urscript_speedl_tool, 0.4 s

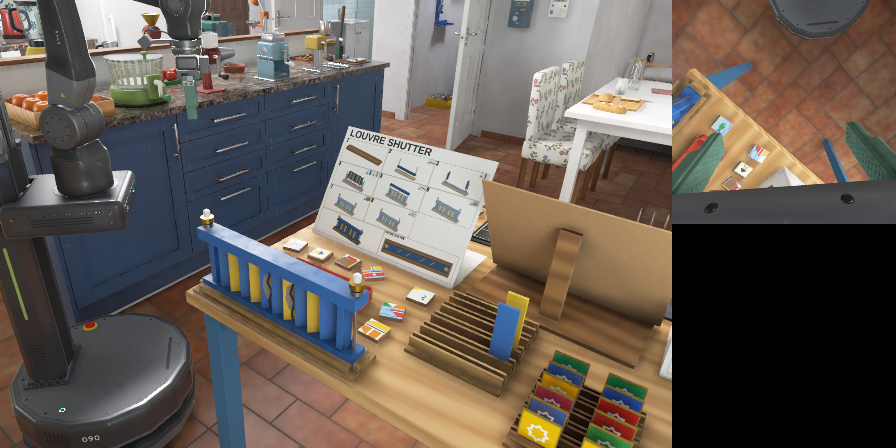R -327 285 1152, 0 100 0, -22 0 97, 110. Base. Camera 1429, 1 45 89, 100 -3 0

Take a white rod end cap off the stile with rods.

speedl(in_tool([0.000, -0.003, 0.000, 0.00, 0.00, 0.00]), a=5)
rq_move(0)
set_base([-0.037, -0.159, 0.089])
